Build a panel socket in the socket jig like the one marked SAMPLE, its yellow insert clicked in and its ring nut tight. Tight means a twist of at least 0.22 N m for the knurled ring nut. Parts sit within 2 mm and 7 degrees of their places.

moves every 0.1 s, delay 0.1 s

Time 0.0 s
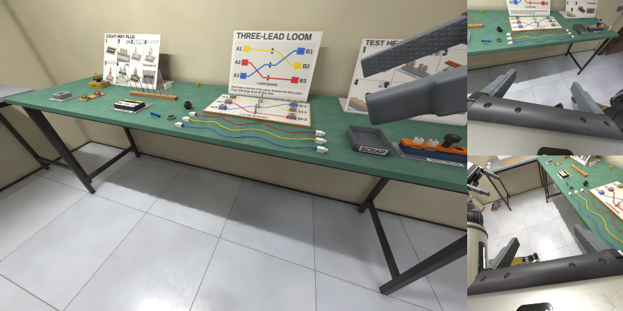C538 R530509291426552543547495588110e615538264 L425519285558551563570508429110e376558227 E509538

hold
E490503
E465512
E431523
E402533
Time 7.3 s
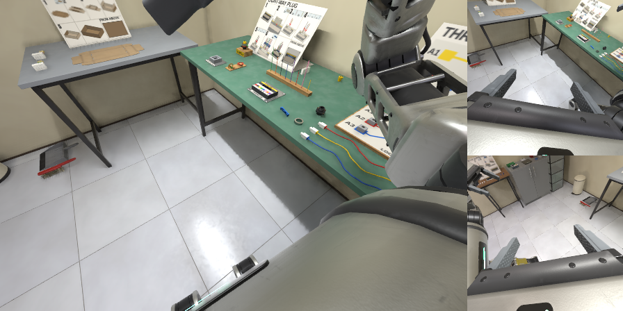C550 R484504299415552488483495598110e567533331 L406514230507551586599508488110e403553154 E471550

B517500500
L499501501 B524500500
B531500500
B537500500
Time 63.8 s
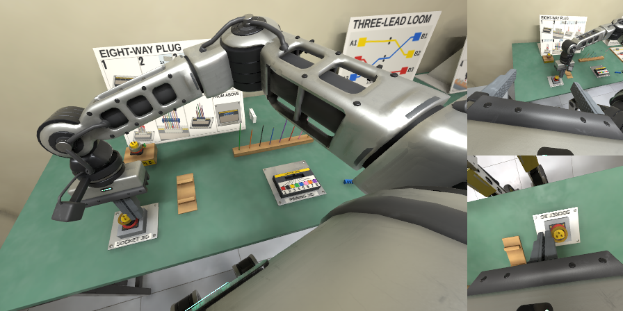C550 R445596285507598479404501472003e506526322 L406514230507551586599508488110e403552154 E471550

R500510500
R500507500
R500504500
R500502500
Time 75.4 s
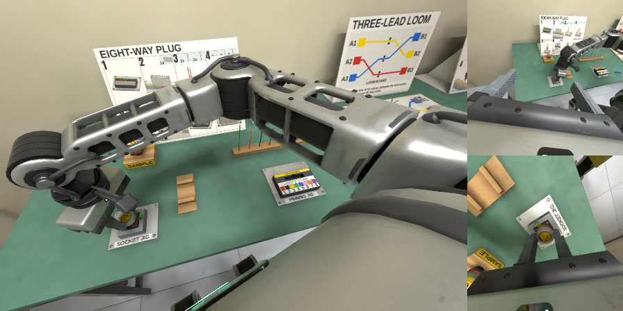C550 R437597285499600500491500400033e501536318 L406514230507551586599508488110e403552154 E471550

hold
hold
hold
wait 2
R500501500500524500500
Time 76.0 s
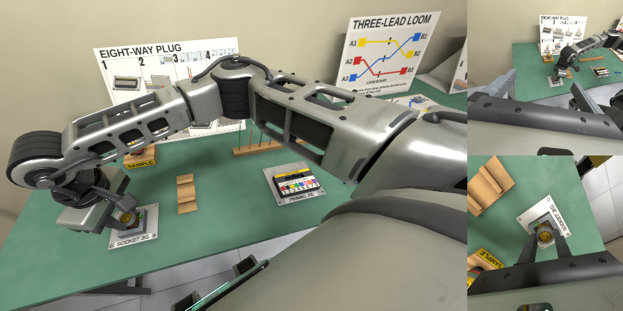C550 R438597285499600500491500400033e501536318 L406514230507551586599508488110e403552154 E471550

R500501500500548500500
R500501500500557500500
R500501500500558500500
R500501500500558500500
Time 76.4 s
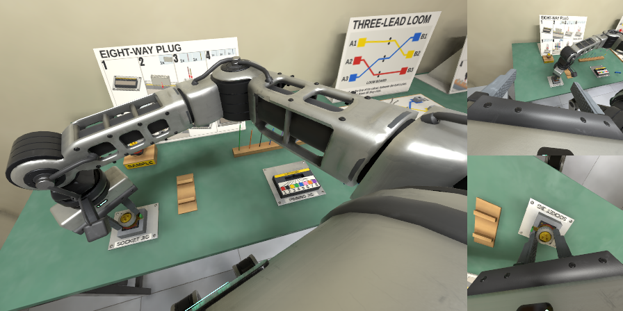C550 R438597285500600501424500436033e501537318 L406514230507551586599508488110e403552154 E471550

R500501500500558500500
R500501500500558500500
R500501500500558500500e502510499
R500501500500558501500
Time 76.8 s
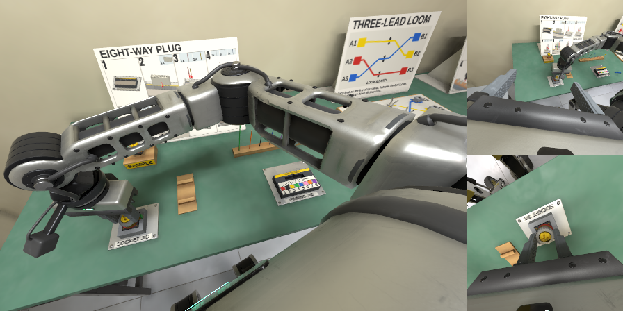C550 R438598285500600501401500516033e501540317 L406514230507551586599508488110e403552154 E471550

R500501500500559501500
R500501500500559500500
R500501500500558500500
R500501500500558500500
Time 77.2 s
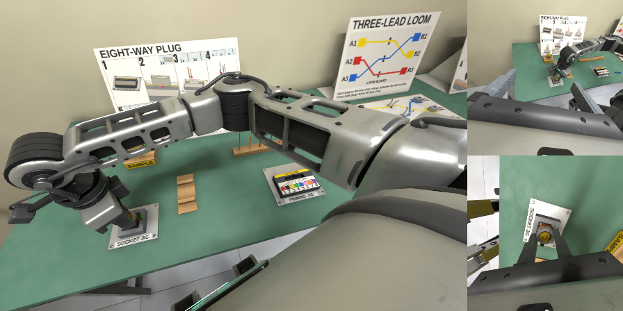C550 R438598285501600501458500591033e502543317 L406514230507551586599508488110e403552154 E471550

R500501500500558501500
R500501500500558501500
R500501500500556500500
R500501500500545500500
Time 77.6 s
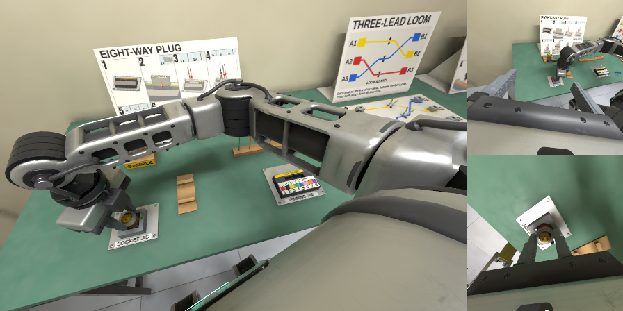C550 R438598285500600500531500595033e502546316 L406514230507551586599508488110e403552154 E471550

R500501500500527500514
R500501500500493500507
R500501500500460500500
R499500500500444500500e499494501
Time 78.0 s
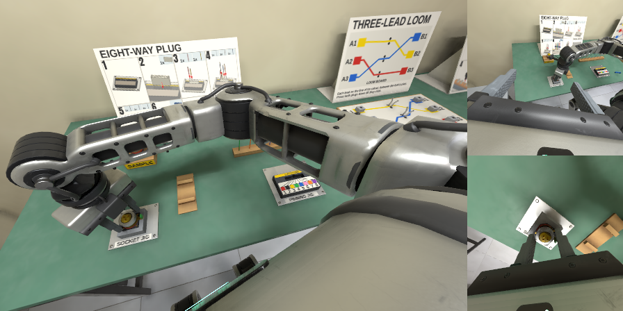C550 R438598285500600500516500599040e502546316 L406514230507551586599508488110e403552154 E471550

R500500500500442500500
R500501500500442500500
R500502500500442500500
R500502500500442500500
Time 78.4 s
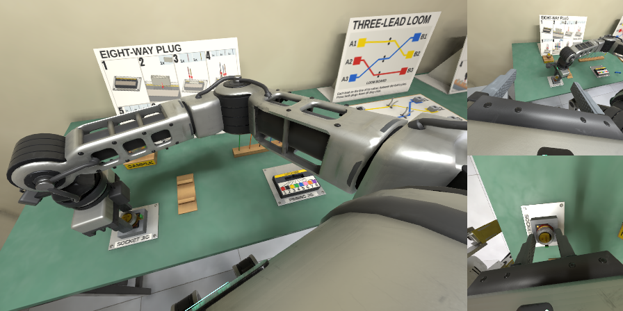C550 R438599285500600501444500583040e502543317 L406514230507551586599508488110e403552154 E471550

R500502500499444500500
R500503500499456500500
R500502500500473500490
R500501500500508500500
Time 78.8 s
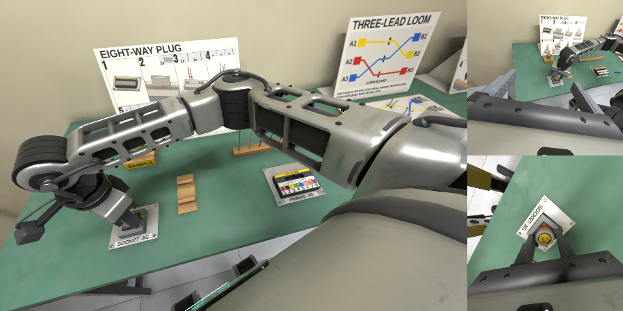C550 R437600285500600500406500534033e502541317 L406514230507551586599508488110e403552154 E471550

R500501500500540500500
R500501500500555500500e501511498
R500501500500558500500
R500501500500558500500
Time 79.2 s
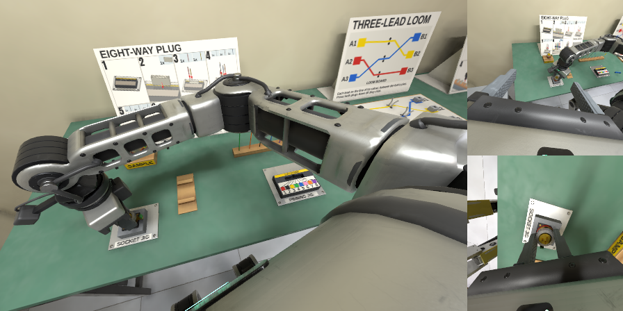C550 R438600285500600500458500591033e502544317 L406514230507551586599508488110e403552154 E471550

R500501500500558500500
R499501500500558501500
R499501500500556501500
R499501500500545500500
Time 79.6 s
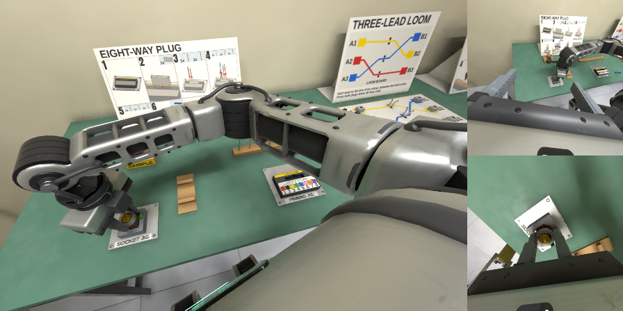C550 R437600285500600500539500592033e502547316 L406514230507551586599508488110e403552154 E471550

R500501500500527500507
R500501500500492500500
R500500500500460500500
R500499500500445500500
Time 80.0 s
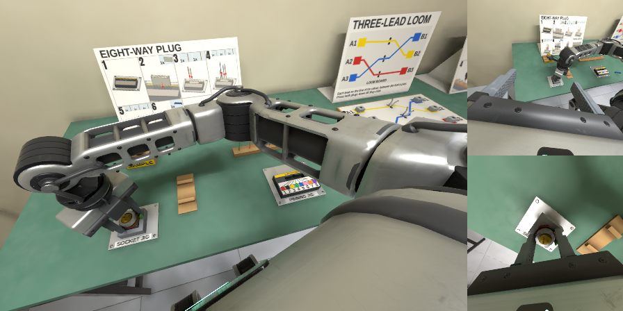C550 R438600285500600500526500597040e502547316 L406514230507551586599508488110e403552154 E471550

R500499499500442500500
R500500500500442500500e499495501
R500500500500442500500
R500500500500442500500
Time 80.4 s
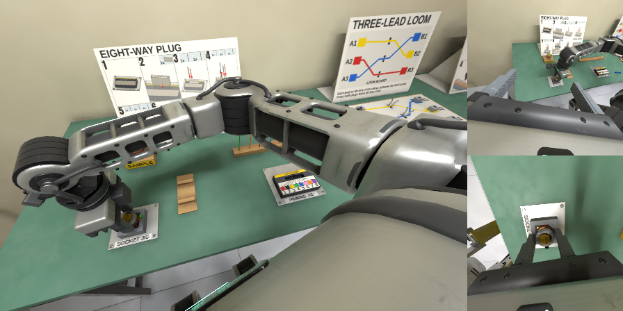C550 R438600285500600500435500576040e502544317 L406514230507551586599508488110e403552154 E471550

R500500500500444500500
R500500500500456500500
R500500500500473500490
R500500500500508500500
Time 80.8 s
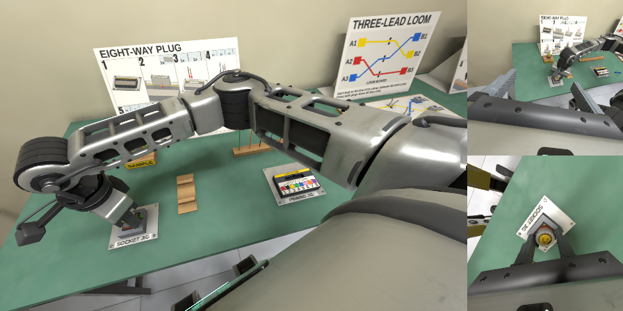C550 R438600284500600500405500532033e502541317 L406514230507551586599508488110e403552154 E471550

R499500501500540500500
R500500500500555500500
R500500500500558500500
R500500500500558500500e502511498
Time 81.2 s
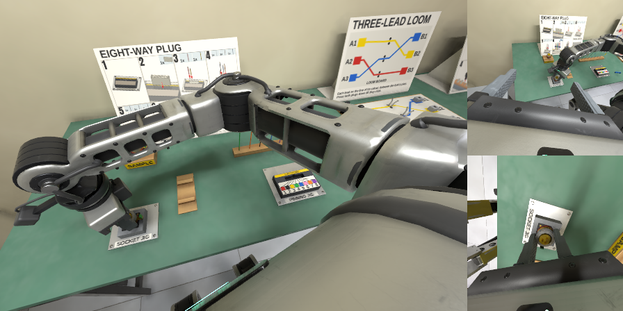C550 R438600285500600500449500586033e502543317 L406514230507551586599508488110e403552154 E471550

R500500500500558500500
R500500500500558500500
R500500500500556500500
R500500500500545500500
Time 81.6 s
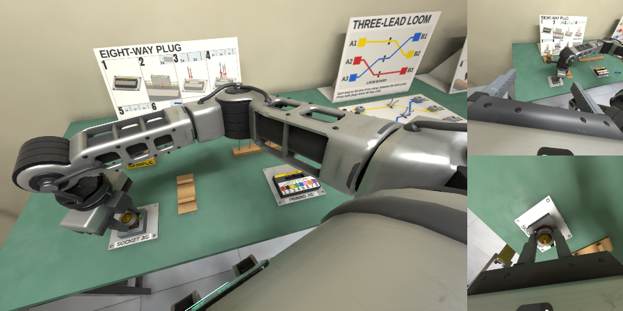C550 R438600285500600500539500592033e502548316 L406514230507551586599508488110e403552154 E471550

R500500500500527500515
R500500500500492500507
R500500500500460500500
R500500500500445500500
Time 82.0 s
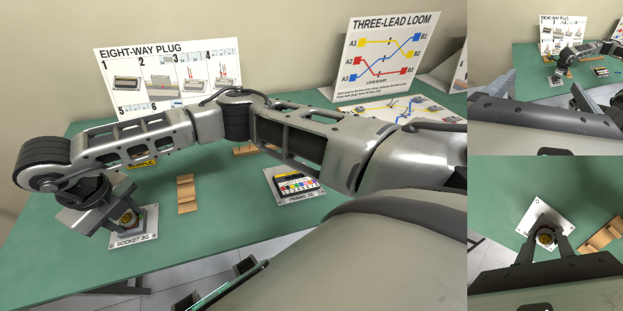C550 R437600285500600500516500599040e502547316 L406514230507551586599508488110e403552154 E471550

R500500500500442500500
R500500500500442500500
R500499500500442500500
R500499500500442500500
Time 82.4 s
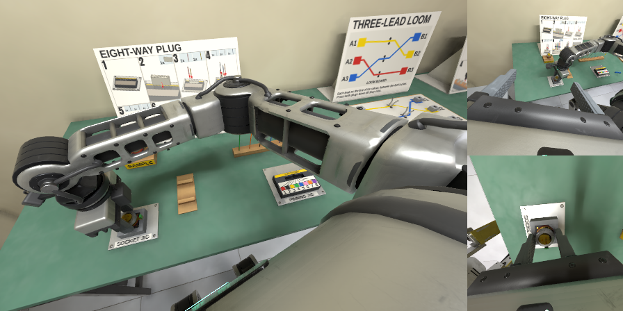C550 R437600285500600501435500576040e502543317 L406514230507551586599508488110e403552154 E471550

R500500500500445500500
R500500500500456500500e500500500
R500500500500473500490
R500500500499507500500
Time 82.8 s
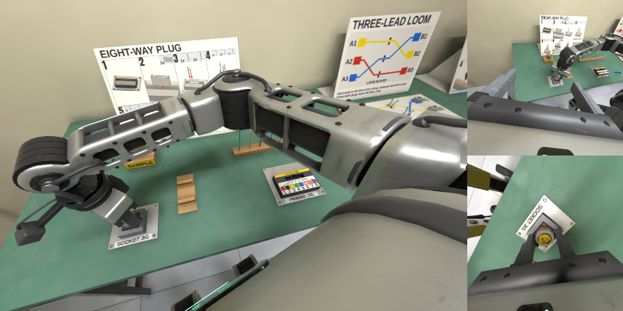C550 R438600285500600500405500533034e502542317 L406514230507551586599508488110e403552154 E471550

R500501500500540500500
R500501500500556500500
R500501500500558500496
R500501500500558500500
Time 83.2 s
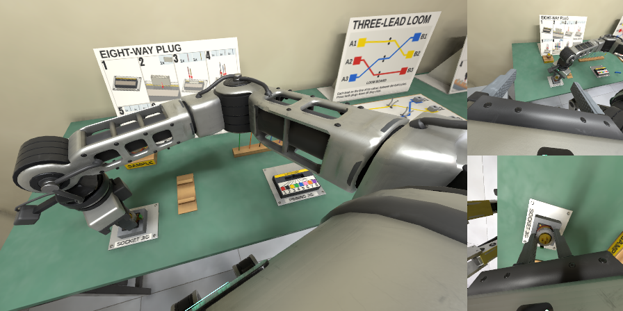C550 R438600285500600500449500586033e502544317 L406514230507551586599508488110e403552154 E471550

R500501500500558500500
R500501500500558500500
R500501500500556500500
R499501500500545500500
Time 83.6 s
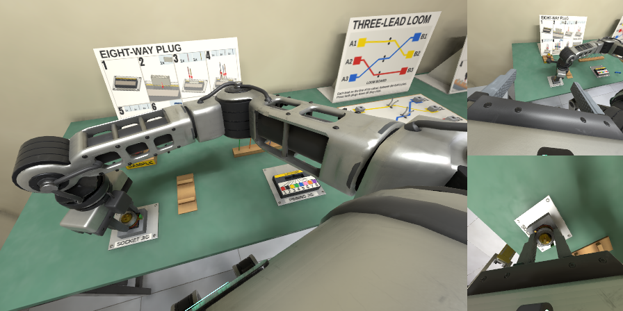C550 R438600285500600501531499595033e502547316 L406514230507551586599508488110e403552154 E471550

R499501500500531500500
R499501500500516501500
hold
hold
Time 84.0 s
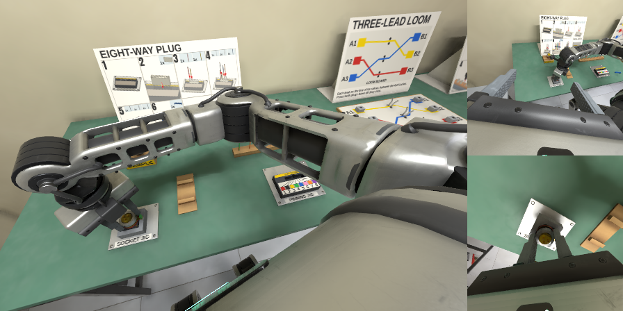C550 R438600285500600501557499582033e502548316 L406514230507551586599508488110e403552154 E471550

R499501499499476500514
R499501499499452500507
R500501500499443501500
R500499500500443501500
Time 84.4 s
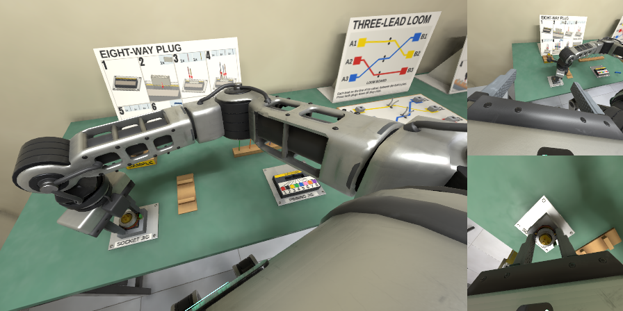C550 R437600284500600499505501600040e502546316 L406514230507551586599508488110e403552154 E471550

R500499500500442500500e500493502
R500499499500442500500
R500500500500442500500
R500500501500444500500
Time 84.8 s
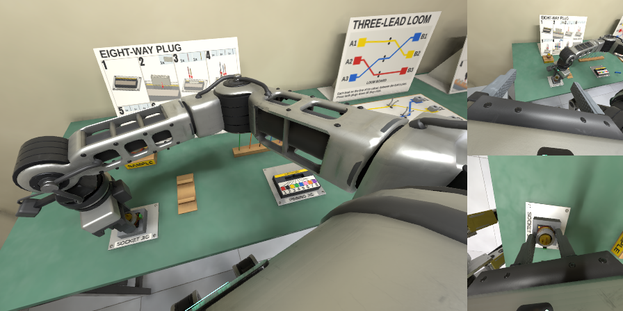C550 R437600284500600500428500569040e502542317 L406514230507551586599508488110e403552154 E471550

R500500500500456500500
R500500500500473500490
R500500500500508500500
R500500500500540500500
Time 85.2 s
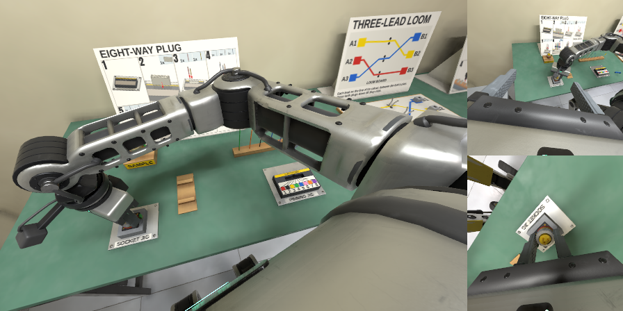C550 R437600285500600500413500549033e502541317 L406514230507551586599508488110e403552154 E471550

R500500500500555500500e502509499
R500500500500558500497
R500500500500558500500
R500500500500558500500
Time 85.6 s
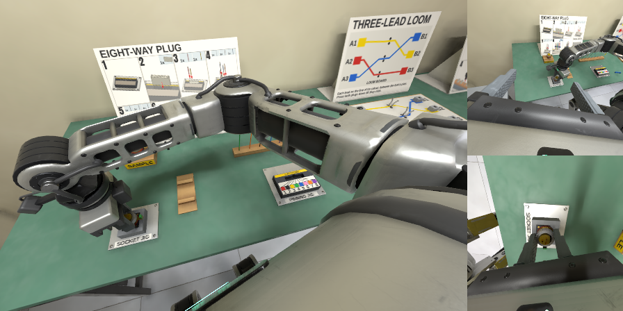C550 R437600285500600500479500598033e502544317 L406514230507551586599508488110e403552154 E471550

R500500500500558500500
R500501500500556500500
R500501499500545500500e501510497
R500500499500527500508
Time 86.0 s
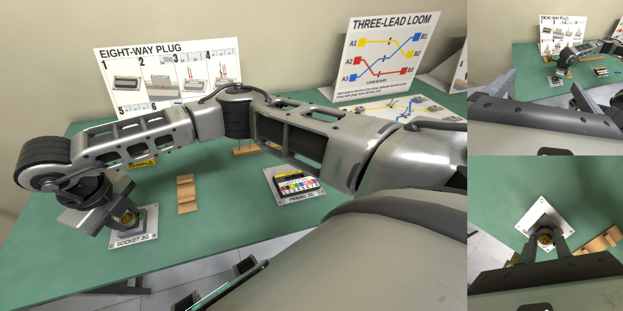C550 R437600285500600500545500589033e503548316 L406514230507551586599508488110e403552154 E471550

R500500499500492500500
R500500499500460500500
R500500500500445500500
R500500501500442500500
